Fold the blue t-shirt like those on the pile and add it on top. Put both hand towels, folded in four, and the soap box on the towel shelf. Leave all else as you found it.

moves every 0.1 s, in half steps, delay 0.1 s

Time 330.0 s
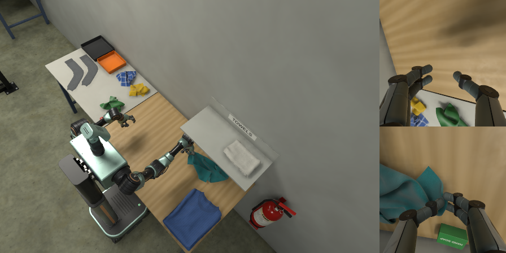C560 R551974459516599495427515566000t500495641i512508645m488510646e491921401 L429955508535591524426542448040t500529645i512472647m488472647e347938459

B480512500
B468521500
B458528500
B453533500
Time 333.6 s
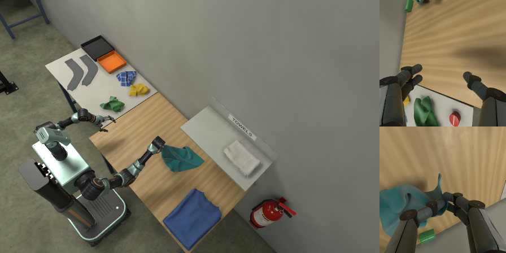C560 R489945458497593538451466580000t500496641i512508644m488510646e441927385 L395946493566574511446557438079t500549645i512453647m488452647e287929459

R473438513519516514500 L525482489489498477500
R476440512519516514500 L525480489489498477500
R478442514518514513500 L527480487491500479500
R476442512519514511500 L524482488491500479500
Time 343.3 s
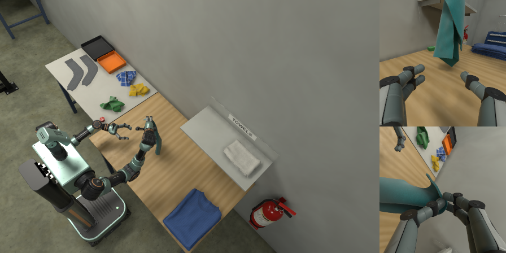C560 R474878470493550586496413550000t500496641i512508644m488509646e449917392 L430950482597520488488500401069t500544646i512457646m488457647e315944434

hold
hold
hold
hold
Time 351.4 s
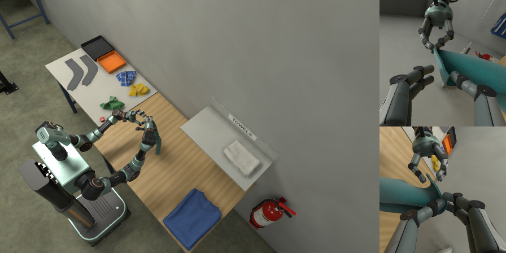C560 R474878470493550586496413550000t500496641i512508644m488509646e449917392 L463895483586461467519584449032t500524645i512475646m488475646e356936448

L504490498
hold
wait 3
L498498499t500495500i500505500m500505500
hold
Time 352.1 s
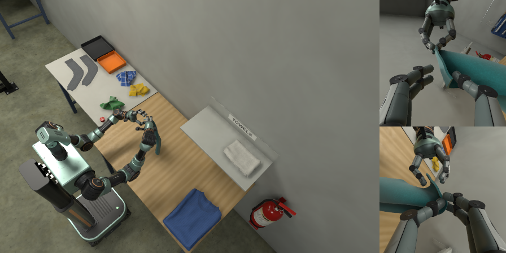C560 R474878470493550586496413550000t500496641i512508644m488509646e449917392 L464894483586461467519584449035t500527645i512474647m488474647e358935448

Li500505500m500505500
Lt500496500i500505500m500506500
Lt500496500i500505500m500505500
Lt500496500i500505500m500506500
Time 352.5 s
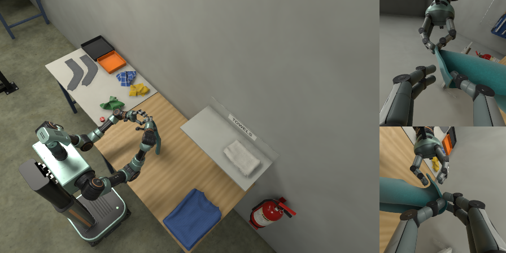C560 R474878470493550586496413550000t500496641i512508644m488509646e449917392 L464894483586461467519584449025t500522645i512480647m488480647e358935448

Lt500496500i500505500m500506500
Lt500496500i500505500m500506500
Lt500496500i500505500m500506500
Lt500496500i500505500m500506500
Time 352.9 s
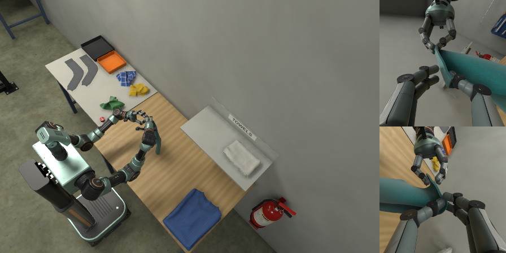C560 R474878470493550586496413550000t500496641i512508644m488509646e449917392 L464894483586461467519584449014t500517645i512486647m488487647e358935448

Lt500496501i500505500m500506500
Lt500496501i500506500m500506500
Lt500495500i500506500m500506500
Lt500494500i500506500m500506500
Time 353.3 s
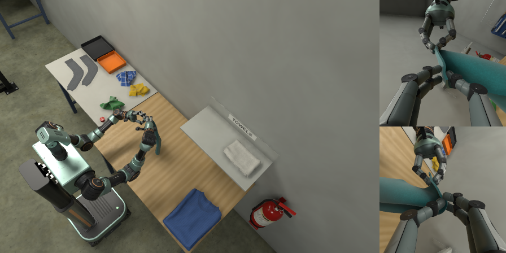C560 R474878470493550586496413550000t500496641i512508644m488509646e449917392 L464894483586461467519584449001t500512646i512492647m488494647e358935448

Lt500494499i500506499m500505499
Lt500493499i500506499m500505499
Lt500490496i500508497m500509496
Lt500478488i500518491m500519490
Lt500467478i500527484m500528483
Lt500465475i500529482m500530481
Lm500528483
Lt500466476i500528483
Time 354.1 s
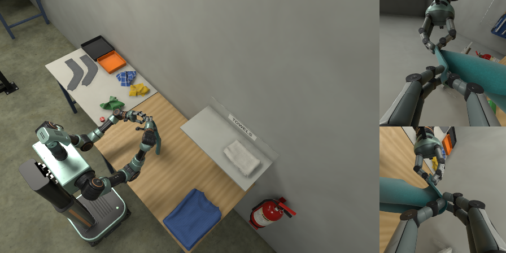C560 R474878470493550586496413550000t500496641i512508644m488509646e449917392 L464894483586461467519584449000t500508646i512496647m488498647e358935448

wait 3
Rt500519489i500482491m500479489 L497494500
Rt500506497i500493497m500491495 L496492502
Rt500490503i500506501m500505499
Rt500484504i500511502m500510500
Rt500483505i500512502m500511501
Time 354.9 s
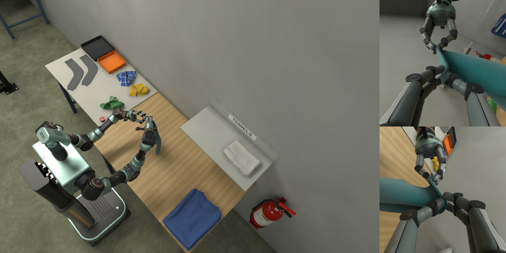C560 R474878470493550586496413550000t500494641i512509645m488510646e449917392 L464893484586461467519584449000t500508646i512496647m488498647e358935449

Rt500488503i500508502
Rt500496501i500503501m500503501
Rt500501500
Rm500499500
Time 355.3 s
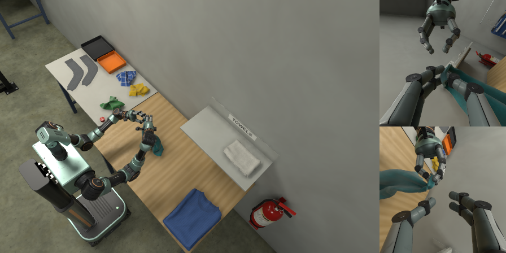C560 R474878470493550586496413550025t500478646i512520647m488520646e449917392 L464893484586461467519584449000t500508646i512496647m488498647e358935449

hold
R498498496t500496500i500504500m500504500 L498496499
R499492484t500487500i500512500m500512500 L498490499500500503500
R499486474t500480500i500520500m500520500 L497484500504498505500
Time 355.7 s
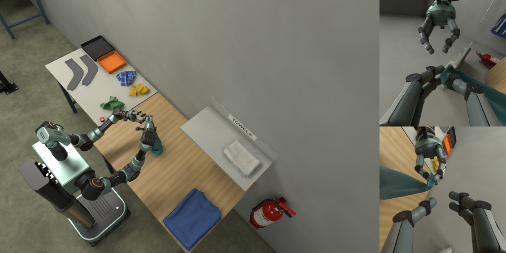C560 R474878470493550586496413550024t500479646i512520647m488520647e449917392 L464893484586461467519584449000t500508646i512496647m488498647e358935449

R501484468t500481500i500520500m500520500 L496482499504498508500
R501486468 L496480499504498508500
R501488468 L497480500504498508500
R499490470 L497480500504496508500
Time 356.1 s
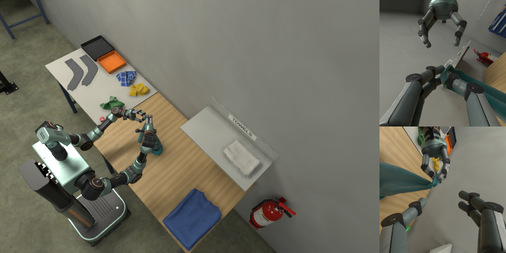C560 R474875464493550586496413550065t500458646i512541647m488540647e453917388 L464890484588466467515586451000t500508646i512496647m488498647e358935450

R499494470500502503500 L496480499506496509500
R500498473501504508500 L496478499506498509500
R498504472504506515500 L497476500506498509500
R498510472504508518500 L497476500505496511500
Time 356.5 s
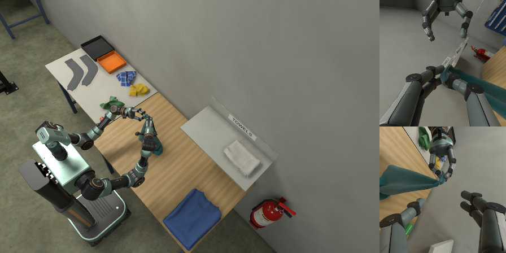C560 R475874459493549587499413549069t500457646i512543647m488543647e458917381 L463886484591473468510588455000t500508646i512496647m488498647e359934451

R501518471505508521500 L497474500506496512500
R501526471505508524500 L497472500507496510500
R499534470505510524500 L497472500509496511500
R499540470505510524500 L496472502509496511500
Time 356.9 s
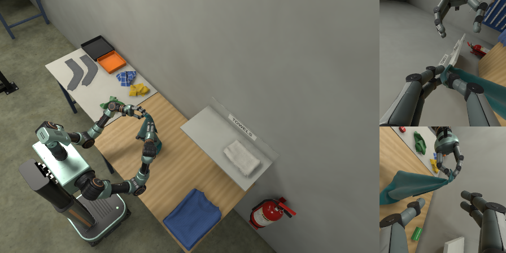C560 R475878453491545589515413546069t500457646i512543647m488543647e461921368 L464882485594482470504591459000t500508646i512496647m488498647e360932453

R498546469504510525500 L496470502509496511500
R498554469506512526500 L496470502512496511500
R498560472507512527500 L496466502512498511500
R499564474507512527500 L496468502512498511500
